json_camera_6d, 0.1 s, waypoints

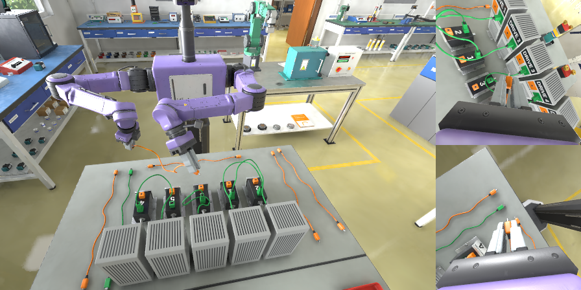R -387 1 865, -26 56 79, 25 -75 61, 15. L -83 79 683, 41 90 16, -43 35 -83, 15. Base. Camera 787, 2 -75 -66
{"right": {"position": [-0.387, 0.001, 0.865], "rotation": [-0.934, -0.354, -0.054, 0.249, -0.750, 0.613], "gripper": 0.015}, "left": {"position": [-0.083, 0.079, 0.683], "rotation": [0.806, -0.273, -0.526, -0.426, 0.349, -0.835], "gripper": 0.015}, "base": [0.000, 0.000, 0.000]}

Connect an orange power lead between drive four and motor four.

{"right": {"position": [-0.364, 0.016, 0.857], "rotation": [-0.963, -0.249, 0.099, 0.262, -0.792, 0.551], "gripper": 0.000}, "left": {"position": [-0.124, 0.111, 0.643], "rotation": [0.697, -0.280, -0.660, -0.633, 0.193, -0.750], "gripper": 0.000}, "base": [0.000, 0.000, 0.000]}
